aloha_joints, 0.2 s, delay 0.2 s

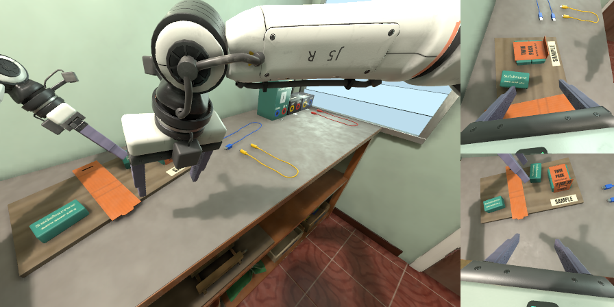R joints 120 9 -92 100 -77 68 -118, 409 117 150, 28 35 -90, 53 -83 -16, 94. L joints 83 49 -52 60 94 -99 -26, 593 345 106, 20 -45 -87, -64 -73 23, 116. Torso joints 201. Base. Camera 158 -2 389, 83 -2 -56, -2 -100 0
[1.447, 0.856, -0.912, 1.049, 1.645, -1.723, -0.452, 0.91, 2.101, 0.164, -1.605, 1.739, -1.343, 1.185, -2.056, 0.73, 0.201, 0.000, 0.000, 0.000]

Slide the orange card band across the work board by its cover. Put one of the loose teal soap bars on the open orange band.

[1.487, 0.700, -0.944, 0.735, 1.524, -1.594, -0.905, 0.91, 2.005, -0.042, -1.704, 1.650, -1.680, 0.940, -2.054, 0.73, 0.200, 0.000, 0.000, 0.000]
